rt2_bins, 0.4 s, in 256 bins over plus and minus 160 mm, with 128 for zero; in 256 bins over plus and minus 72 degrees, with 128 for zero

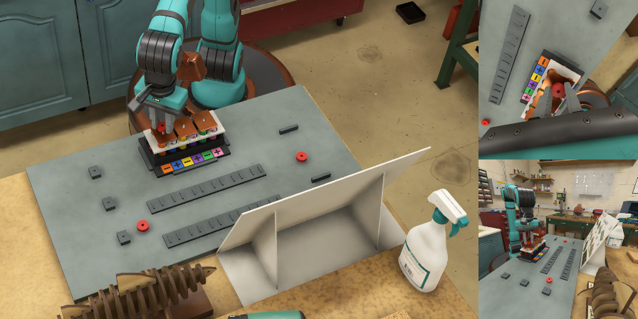R 612 -284 121, 0 0 -100, -61 -79 0, 25. Base. Camera 1774 -478 1411, -61 20 -77, 26 96 5

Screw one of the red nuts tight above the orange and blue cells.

0 129 129 127 128 128 128 255 128 128 128
